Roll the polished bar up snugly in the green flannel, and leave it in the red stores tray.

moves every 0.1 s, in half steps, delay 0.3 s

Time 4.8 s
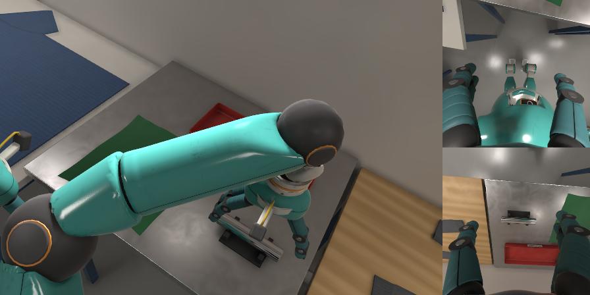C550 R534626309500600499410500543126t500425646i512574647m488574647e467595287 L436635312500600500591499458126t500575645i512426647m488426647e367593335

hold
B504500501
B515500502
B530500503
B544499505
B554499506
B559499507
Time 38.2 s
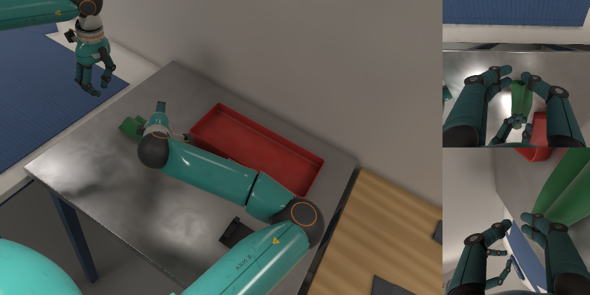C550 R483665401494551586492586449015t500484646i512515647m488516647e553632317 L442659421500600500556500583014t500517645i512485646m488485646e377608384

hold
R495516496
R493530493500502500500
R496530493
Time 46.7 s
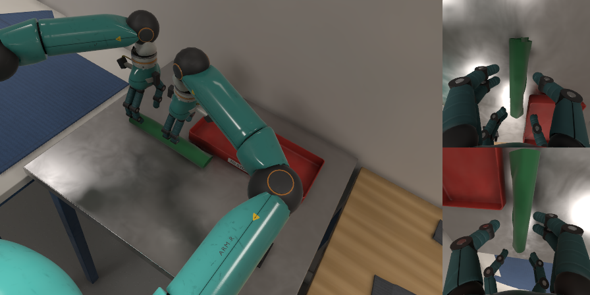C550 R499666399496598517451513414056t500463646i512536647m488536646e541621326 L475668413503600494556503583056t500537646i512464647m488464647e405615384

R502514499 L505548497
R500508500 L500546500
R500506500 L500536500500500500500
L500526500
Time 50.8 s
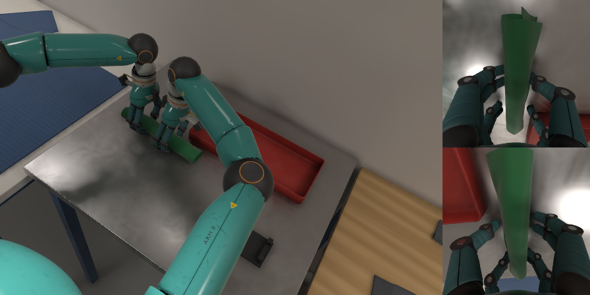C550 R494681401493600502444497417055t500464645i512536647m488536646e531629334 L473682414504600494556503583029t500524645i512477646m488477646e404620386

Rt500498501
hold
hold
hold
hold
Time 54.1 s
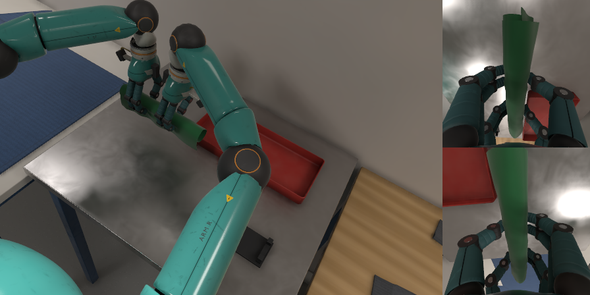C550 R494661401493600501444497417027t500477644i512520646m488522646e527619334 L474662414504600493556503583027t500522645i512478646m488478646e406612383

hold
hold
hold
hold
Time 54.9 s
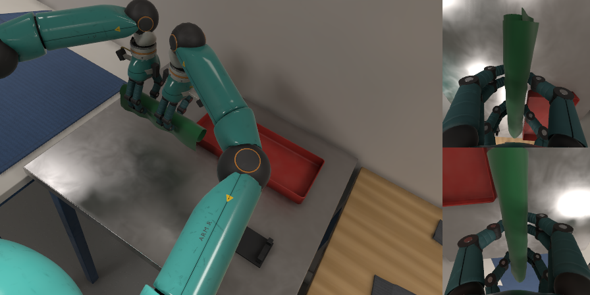C550 R494661401493600501444496417027t500478644i512520646m488521646e527619334 L474662414504600493556503583027t500522645i512478646m488478646e406612383

B507496488
B507496487
B508495485
B509495484
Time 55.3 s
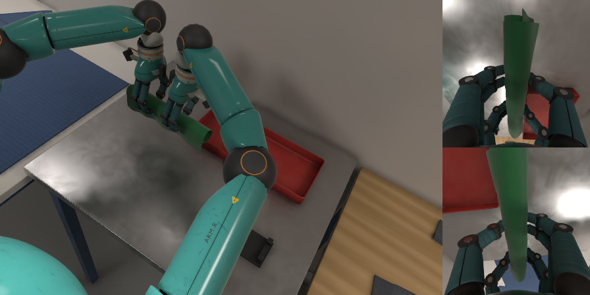C550 R498661401493600501442497418027t500478644i512520646m488521646e530619333 L479662414504600493558503582027t500522645i512478646m488478646e410612384

B509495484
B509495484
B508494484
B508495485
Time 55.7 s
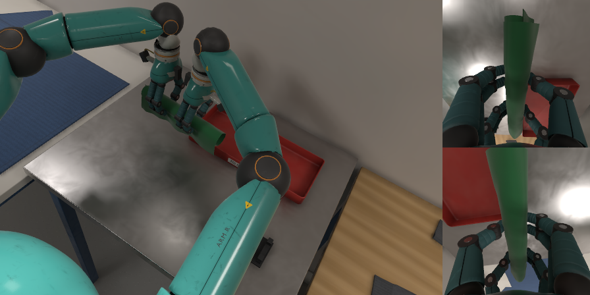C550 R508661400493600501439497421026t500478644i512520646m488521646e536619331 L488662414503600493561503579027t500522645i512478646m488478646e419612387

B507495486
B507496488
B506497490
B504498492
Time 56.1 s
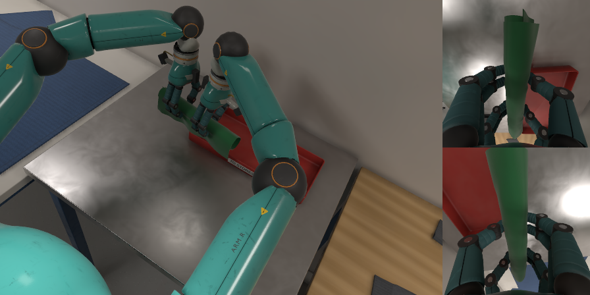C550 R518661398493600502435496424026t500478644i512520646m488521646e543619328 L499662414503600493565503576027t500522645i512478646m488478646e428612390

B503498494
hold
R500498500 B501499498
B502498495
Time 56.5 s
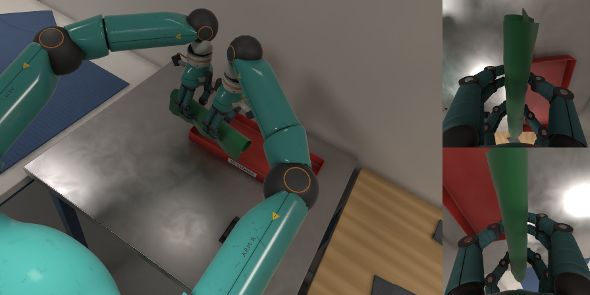C550 R524661397493600502433496426026t500478644i512520646m488521646e547619326 L506662413503600493567503574027t500522645i512478646m488478646e435612392

B505497491
B507496489
B506497490
B504498493
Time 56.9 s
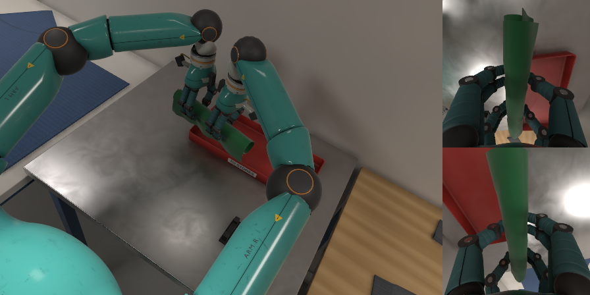C550 R526661397493600502432497427026t500478644i512520646m488521646e549619325 L508662413503600493568503573027t500522645i512478646m488478646e437612392

hold
hold
hold
hold
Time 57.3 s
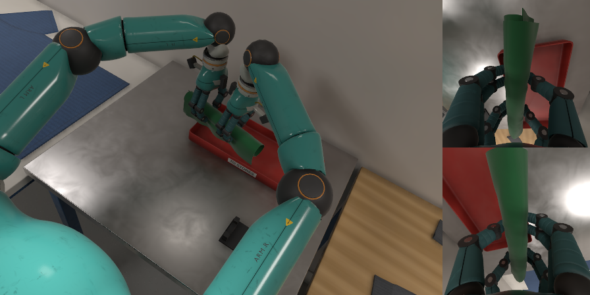C550 R533661396493600502430496429026t500478644i512520646m488521646e553619324 L515662412502600493570504571027t500522645i512478646m488478646e443612393

hold
hold
hold
hold
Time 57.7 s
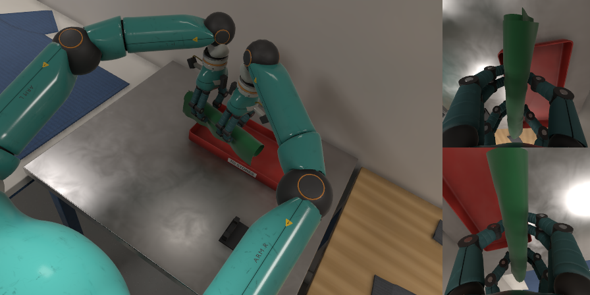C550 R532661396493600502430496429026t500478644i512520646m488522646e553619323 L515662412503600493570503571027t500522645i512478646m488478646e443612393

hold
R537498501507492496500 L534498495506492494500
R575498500513484490500 L565498490513484490500
R595500501516480488500 L582498485514480489500
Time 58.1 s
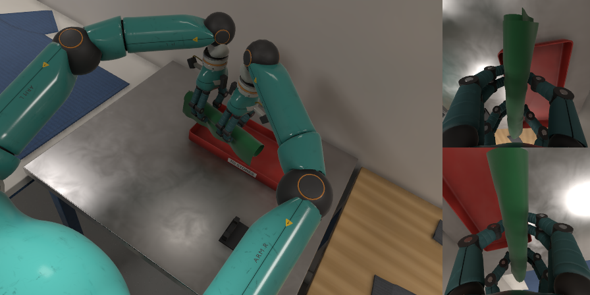C550 R532661396493600502430496429026t500478644i512520646m488522646e553619323 L515662412503600493570503571027t500522645i512478646m488478646e443612393

R592502501516480488500 L581502486516480488500
R585508505516482488500 L574510490516480488500
R575518506514484489500 L567522494514482489500
R552540508509490495500 L548542501
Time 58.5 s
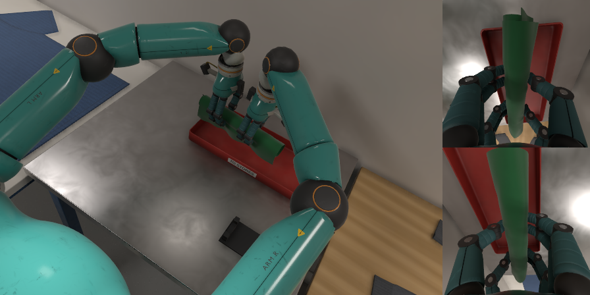C550 R548661396499599510439508421026t500478644i512520646m488522646e558619319 L528662410509600502561493579026t500522645i512479646m488478646e450612389

R525556509 L524560505
R500552497496500501500 L499556496496500501500
R488538481491502505500 L486540480491500505500
R486528477490502507500 L485528476490500507500i500514495
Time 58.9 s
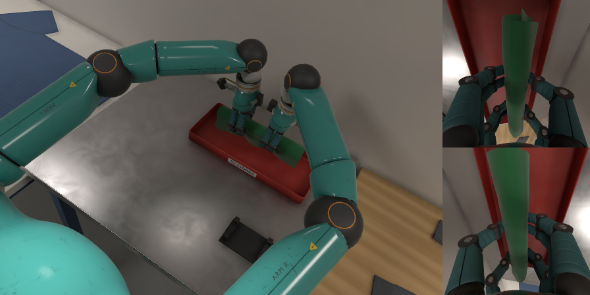C550 R562668397503598518448517417026t500478644i512520646m488522646e564623314 L541668410515598511553483583026t500522645i512478646m488478646e460615383

R489526480490500507500 L489526480489500508500
R492524489490500507500 L492526489487500507500
R496520496491500505500 L494522494491500505500
R497512497494500503500 L497512497
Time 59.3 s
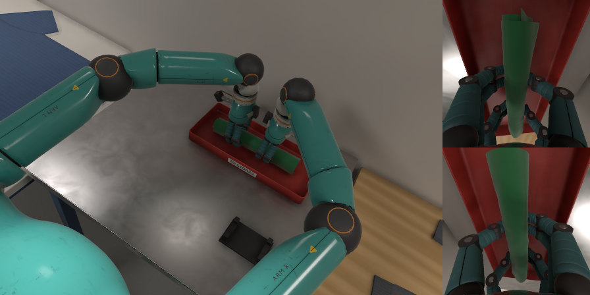C550 R559676394500599512447510416026t500478644i512520646m488522646e566627313 L539677406511599505553490584026t500522645i512479646m488478646e460620385

L500504497499502501500
hold
L499500499
hold
